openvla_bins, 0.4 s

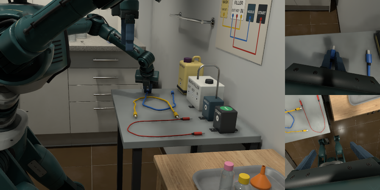R -45 -150 861, -4 95 31, 17 31 -94, 110. L 27 -25 1497, 5 65 76, 99 8 -13, 14. Base. Camera 452, 4 -95 -31

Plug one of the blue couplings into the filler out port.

128 128 128 128 128 128 255 137 108 113 127 149 135 0 128 128 128
